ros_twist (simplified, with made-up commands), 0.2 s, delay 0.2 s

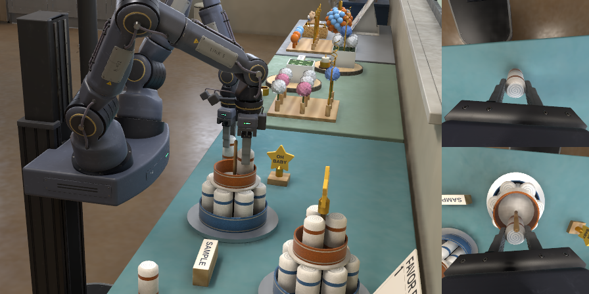R 450 -153 189, 0 0 -100, -14 99 0, 40. L 330 251 69, 0 0 -100, 17 98 0, 40. Base. Camera 679 -1606 781, -19 91 -36, 98 21 3

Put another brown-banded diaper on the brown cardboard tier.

right_twist: {linear: {x: 0.001, y: 0.001, z: -0.002}, angular: {x: 0.00, y: 0.00, z: 0.00}}
right_gripper: {position: 0.055}
left_twist: {linear: {x: 0.006, y: -0.023, z: 0.080}, angular: {x: 0.00, y: -0.02, z: -0.02}}
left_gripper: {position: 0.034}
cmd_vel: {linear: {x: 0.000, y: 0.000}, angular: {z: 0.00}}
